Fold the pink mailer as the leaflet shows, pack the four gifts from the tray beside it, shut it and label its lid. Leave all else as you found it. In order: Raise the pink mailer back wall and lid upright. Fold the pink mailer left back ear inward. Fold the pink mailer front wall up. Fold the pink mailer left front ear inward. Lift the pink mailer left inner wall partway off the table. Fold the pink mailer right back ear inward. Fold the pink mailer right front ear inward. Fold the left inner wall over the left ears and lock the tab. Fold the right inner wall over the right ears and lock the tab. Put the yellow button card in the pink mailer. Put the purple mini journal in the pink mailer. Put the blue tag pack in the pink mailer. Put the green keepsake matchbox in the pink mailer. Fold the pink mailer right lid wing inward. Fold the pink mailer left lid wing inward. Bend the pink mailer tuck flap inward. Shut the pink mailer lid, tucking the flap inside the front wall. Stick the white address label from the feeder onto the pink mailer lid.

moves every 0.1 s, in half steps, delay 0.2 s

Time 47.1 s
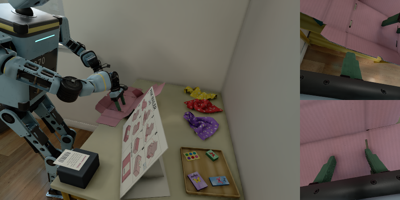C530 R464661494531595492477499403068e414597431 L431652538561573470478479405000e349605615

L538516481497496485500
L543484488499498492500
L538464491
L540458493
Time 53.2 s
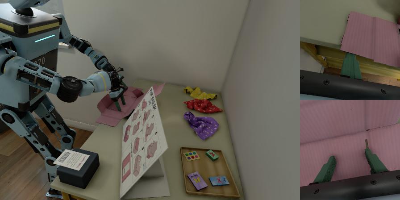C530 R464661494531595492476499403068e414597431 L464661568571567478474496404000e367591620

L520450493495502538500
L514444480497504540500
L508434469496508542500
L502430458493508537500
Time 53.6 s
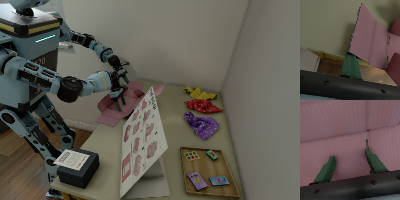C530 R465661495531595492475500403068e414597431 L467650568553581474475486404000e376583620

L497432449491506529500
L493442440486504520500
L490450431485502514500e525494488
L487462426489500506500
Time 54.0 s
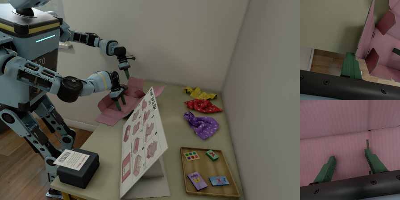C530 R465661495531595492475500403067e414597431 L466635559531590469475476406000e384581617

L484470424494500499500
L482482421
L484492424
L491498450
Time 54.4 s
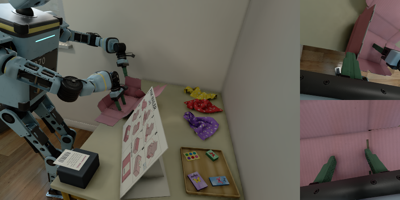C530 R465661495531595492475499403067e414597431 L463627544528588463475469408000e389582614

hold
hold
hold
L502504500500500500500
